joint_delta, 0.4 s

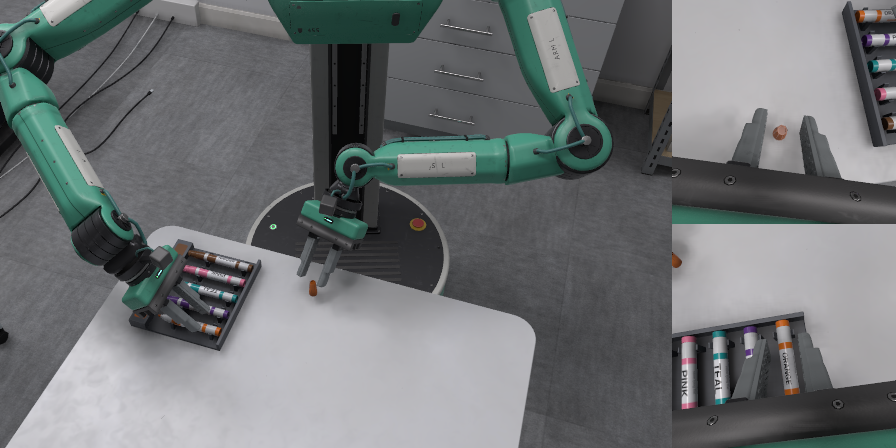R joints 45 60 -69 94 -79 45 -56, 577 -279 52, 20 61 -77, 95 -32 0, 27. L joints 54 19 -94 109 16 -67 67, 495 -84 54, 53 -36 -76, -56 -83 0, 32. Torso joints 656. Base. Camera 1247 -63 1026, -67 2 -74, 2 100 0

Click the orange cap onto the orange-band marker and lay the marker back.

R482484497474500485478500 L479497486467472534509500 B500500500
